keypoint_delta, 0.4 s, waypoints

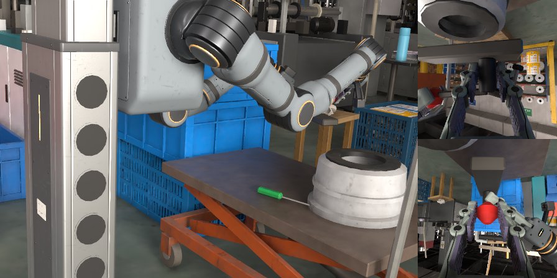R 366 244 1505, -18 63 76, -97 1 -25, 31. L 330 283 1597, 82 56 9, -12 2 99, 27. Camera 594, 1 25 97, 100 -6 0

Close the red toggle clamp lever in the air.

R490457524482538456542538471 L501498498502500474495502528
